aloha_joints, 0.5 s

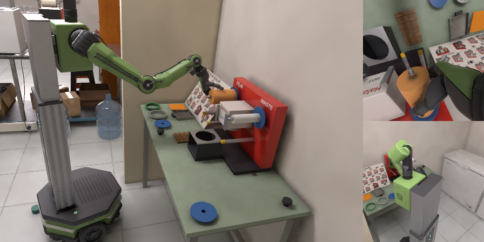R joints 48 24 70 -85 -121, 676 -474 275, 49 -81 -32, 16 44 -88, 85, tips 16 -1 125, 21 100 126, 4 98 127, -12 96 122. Torso joints 701. Base. Camera -283 -1484 775, 52 73 -44, 83 -55 8
[0.841, 0.411, 1.225, -1.492, -2.111, 0.89, 0.016, -0.001, 0.125, 0.021, 0.100, 0.126, 0.004, 0.098, 0.127, -0.012, 0.096, 0.122, 0.701, 0.000, 0.000, 0.000]

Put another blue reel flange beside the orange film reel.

[0.789, 0.331, 1.487, -1.684, -1.639, 1.00, 0.015, -0.020, 0.119, 0.021, 0.113, 0.120, 0.004, 0.114, 0.121, -0.012, 0.115, 0.117, 0.701, 0.000, 0.000, 0.000]
